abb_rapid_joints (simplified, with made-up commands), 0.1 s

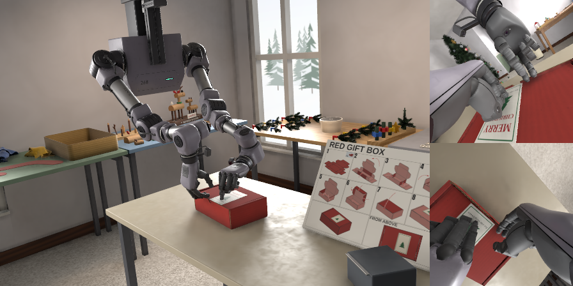R joints 35 -14 63 -1 -103 92, 563 -85 857, -14 73 -67, 2 -68 -74, 20, tips 15 29 124, 22 64 126, 5 64 125, -11 40 66, -27 38 59. L joints 42 -12 39 59 -60 -87, 628 -66 841, 16 -48 -86, -28 82 -50, 0, tips 20 -43 80, 20 -44 123, 5 -43 75, -11 -40 66, -27 -37 60. Torso joints 494. Base. Camera 1779 -820 1366, -82 53 -23, 56 83 -9
T_ROB_R: MoveAbsJ [34.9,-14.3,63.0,-1.0,-103.0,92.3], v10, fine, tool0;
T_ROB_R: g_MoveTo 20.1;
T_ROB_R: Set_thumb [15.2,29.1,124.4];
T_ROB_R: Set_index [22.0,64.1,125.7];
T_ROB_R: Set_middle [5.0,64.2,125.3];
T_ROB_R: Set_ring [-11.3,40.2,65.8];
T_ROB_R: Set_little [-27.1,37.9,59.2];
T_ROB_L: MoveAbsJ [42.1,-12.4,38.9,59.2,-60.5,-86.6], v10, fine, tool0;
T_ROB_L: g_MoveTo 0.0;
T_ROB_L: Set_thumb [20.5,-43.4,80.4];
T_ROB_L: Set_index [20.2,-44.3,123.4];
T_ROB_L: Set_middle [5.0,-43.5,74.6];
T_ROB_L: Set_ring [-11.3,-40.3,66.4];
T_ROB_L: Set_little [-27.0,-37.3,59.7];
Set_torso [494.2];
Set_base [0.0,0.0,0.0];

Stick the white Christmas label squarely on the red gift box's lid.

T_ROB_R: MoveAbsJ [34.4,-14.2,63.2,-0.5,-102.5,92.2], v40, fine, tool0;
T_ROB_R: g_MoveTo 29.2;
T_ROB_R: Set_thumb [15.3,28.8,124.3];
T_ROB_R: Set_index [22.1,64.6,125.2];
T_ROB_R: Set_middle [5.0,81.7,129.2];
T_ROB_R: Set_ring [-11.5,40.2,65.9];
T_ROB_R: Set_little [-27.4,37.8,59.3];
T_ROB_L: MoveAbsJ [40.4,-12.7,42.7,57.4,-61.6,-84.4], v200, fine, tool0;
T_ROB_L: Set_thumb [20.6,-44.1,80.1];
T_ROB_L: Set_index [20.8,-45.8,123.9];
T_ROB_L: Set_middle [5.0,-43.0,74.7];
T_ROB_L: Set_ring [-11.1,-40.2,66.8];
T_ROB_L: Set_little [-26.9,-37.3,60.0];
Set_base [0.1,-0.1,0.0];
